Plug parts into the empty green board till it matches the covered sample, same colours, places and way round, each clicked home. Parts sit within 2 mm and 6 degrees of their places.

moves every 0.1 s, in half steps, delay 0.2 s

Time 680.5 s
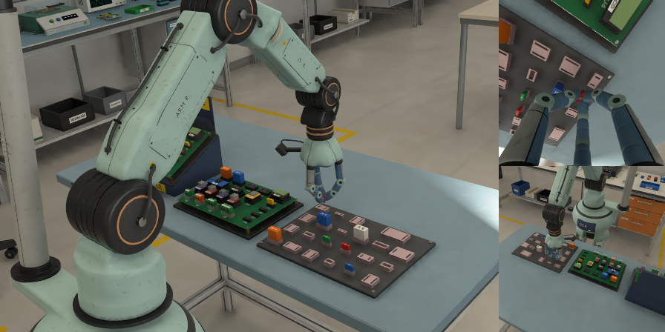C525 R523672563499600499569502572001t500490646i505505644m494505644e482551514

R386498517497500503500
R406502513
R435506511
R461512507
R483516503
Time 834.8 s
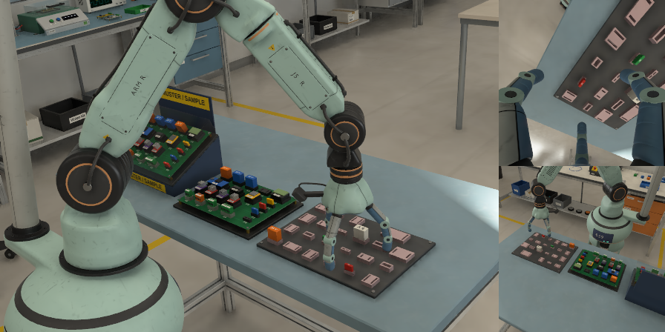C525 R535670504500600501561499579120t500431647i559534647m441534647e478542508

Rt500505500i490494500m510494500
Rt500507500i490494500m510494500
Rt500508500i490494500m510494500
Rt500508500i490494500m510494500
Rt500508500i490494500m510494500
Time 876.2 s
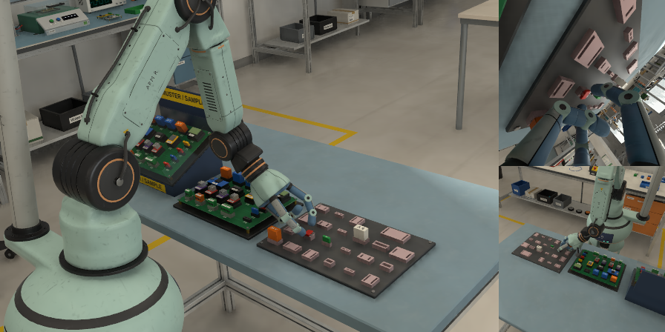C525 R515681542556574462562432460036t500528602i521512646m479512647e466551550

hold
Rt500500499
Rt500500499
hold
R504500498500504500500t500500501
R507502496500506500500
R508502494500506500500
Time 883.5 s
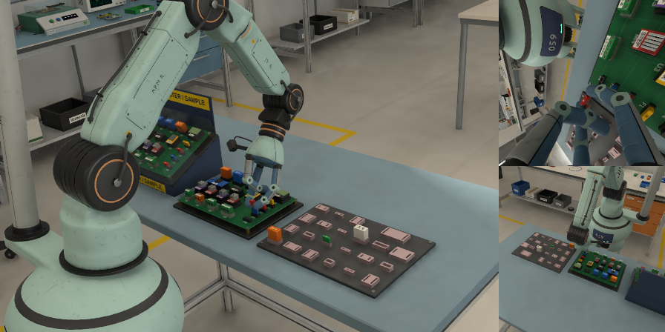C525 R486669555458572445563567539026t500529603i515508648m484508648e473556551

R489524503502494518500
R494524503502498510500
R499520501
hold
hold
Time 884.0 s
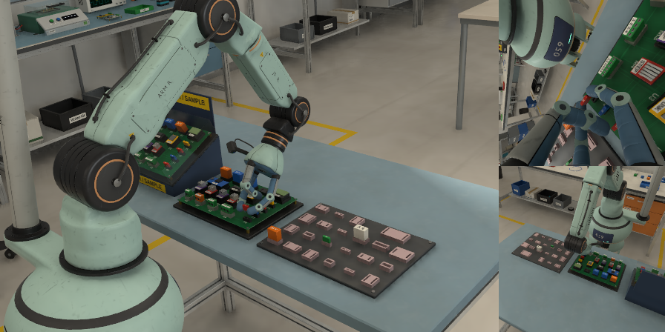C525 R484673557450567445551574544026t500529603i515508648m484508648e477563554

hold
hold
hold
R501506499504500501500
R501510499509498503500
R500508500
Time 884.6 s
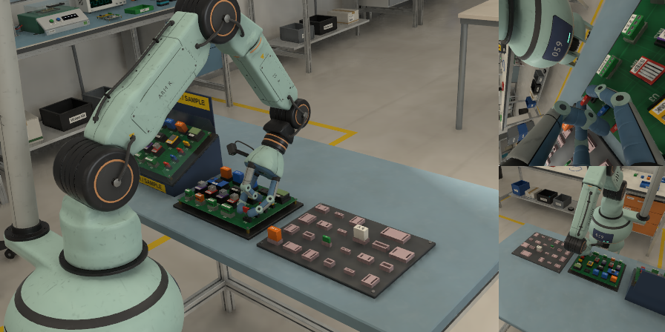C525 R484674557450568446551573545026t500529603i515508648m484508648e477563554

R500506503
hold
R500504500
hold
R500502500
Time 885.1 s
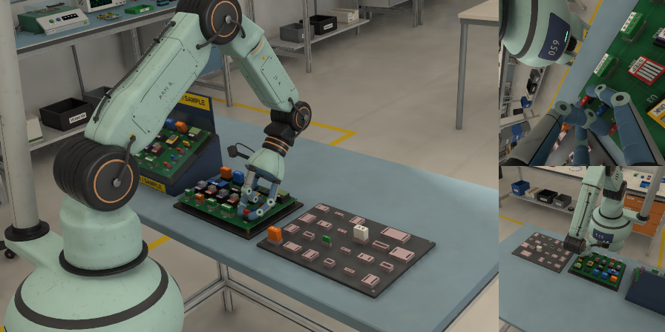C525 R484676557450569447550573548026t500529603i515507648m484508648e477563554

R500502500
hold
hold
R500502500
hold
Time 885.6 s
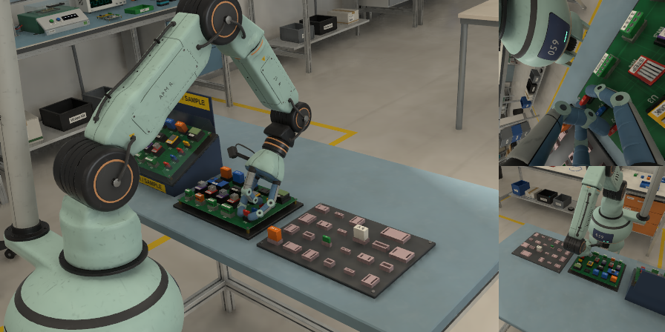C525 R484676557450569447550573548026t500529603i515507648m483507648e477563554

R501504501
hold
R500502500
hold
hold
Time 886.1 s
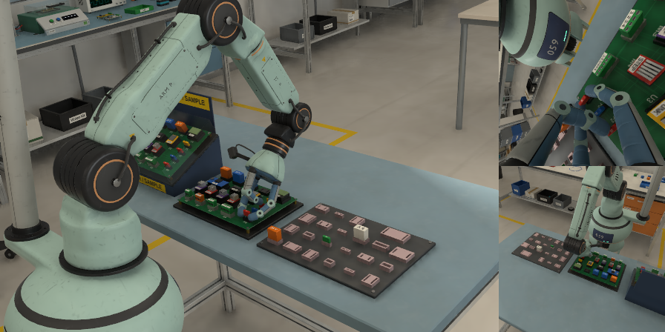C525 R484677557450569447550573548025t500529603i515506647m483507647e477564554

hold
R500500500
hold
R499500501
hold
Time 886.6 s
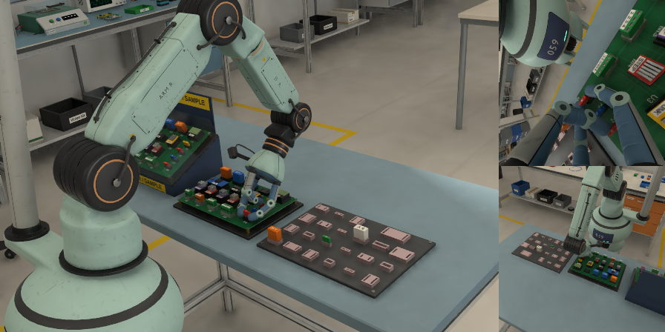C525 R484676557450569447550573548026t500529603i515506647m483507647e477564554

hold
R499502501
hold
hold
hold
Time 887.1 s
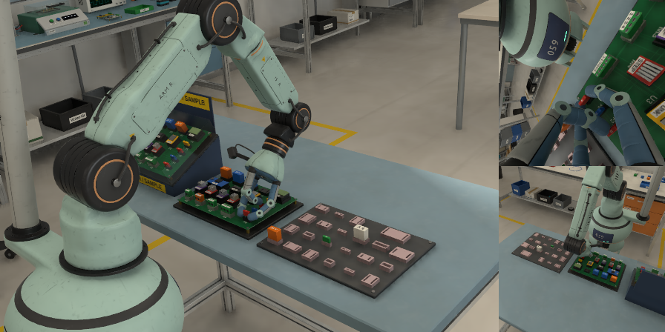C525 R484677557450569447550573548026t500529603i514506647m483506647e477564554

R500502500
hold
hold
hold
hold
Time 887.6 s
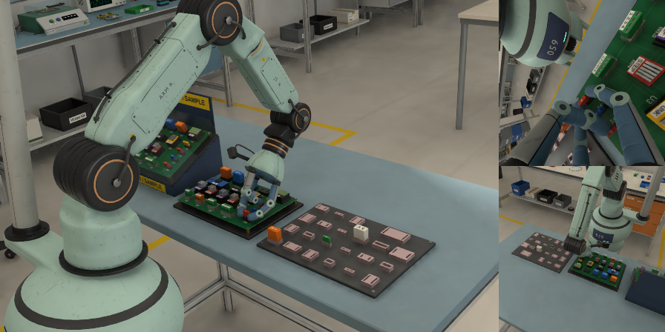C525 R484677557450569447550573548025t500529603i514506647m483506647e477564554

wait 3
R500498500
R500496500
R500492500
R500488500
hold
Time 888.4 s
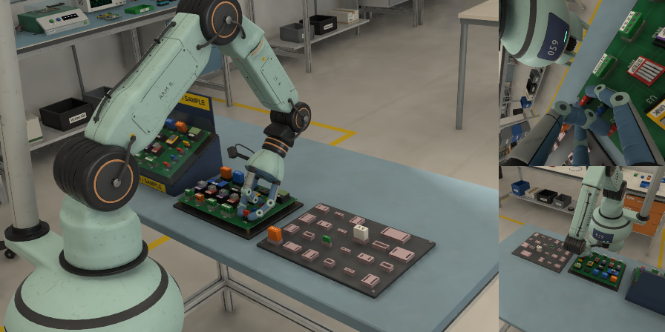C525 R484676557450569447550573548026t500529603i514507648m483507648e477563554

hold
R500500500
hold
hold
R501504499506502503500
R501506499509504505500
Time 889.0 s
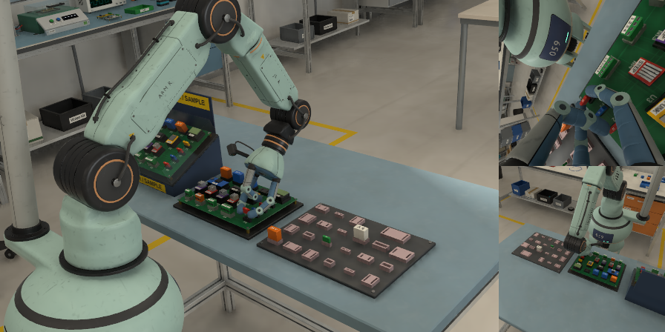C525 R484675557450569447550573548026t500529603i515507648m483508648e477562554

R501506499506504503500
R501506499
R500504500
R500504500
R499502501
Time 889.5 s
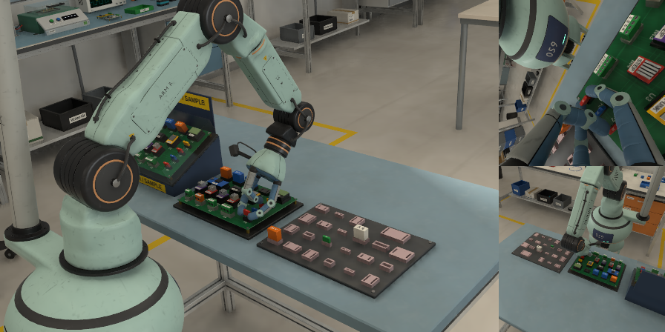C525 R484676557448570451549572549026t500529603i515507648m483507648e478563552

hold
R499502501
R499502501
hold
hold
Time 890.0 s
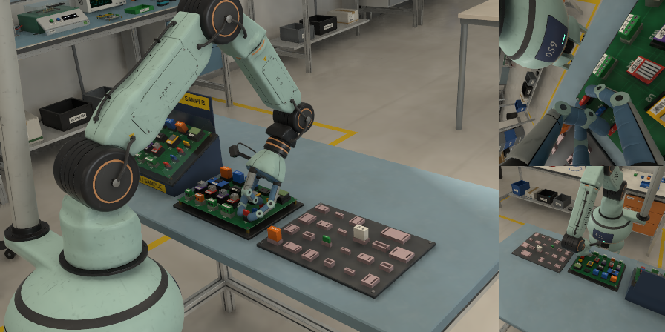C525 R484676557448570451549572549026t500529603i514506647m483507648e478563553

hold
R500502500
hold
R500502500
hold
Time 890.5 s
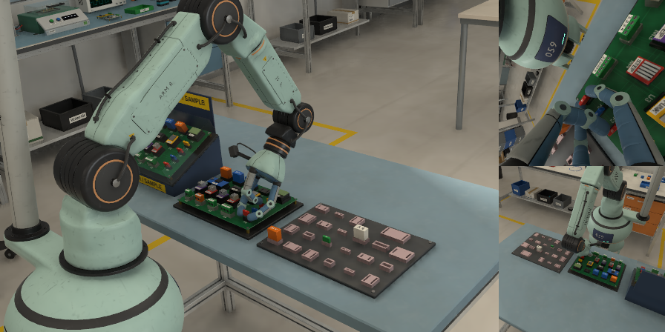C525 R484677557448570451549572549026t500529603i514506647m483507647e478563553

R500502500
hold
hold
hold
hold
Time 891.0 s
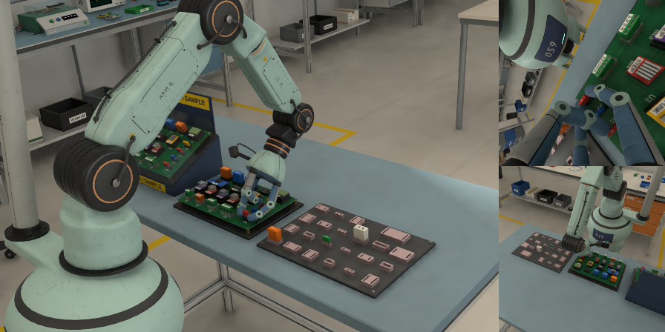C525 R484677557448570451549572549026t500529603i514506647m483507647e478563553

R501502501
hold
R501500501
R501500501
R501502501
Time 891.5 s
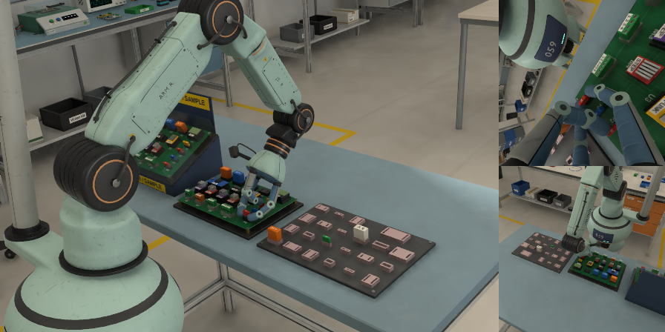C525 R484677557448570451549572549025t500529603i514506647m483506647e478563553

R501502501
hold
R500502500
hold
hold
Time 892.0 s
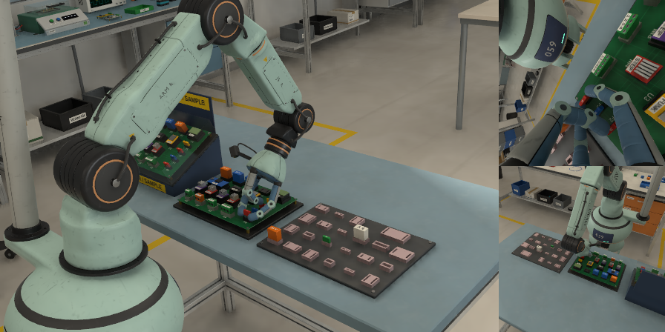C525 R484677557448570451549572549025t500529603i514506647m483506647e478563553

hold
hold
hold
hold
R500502500
hold
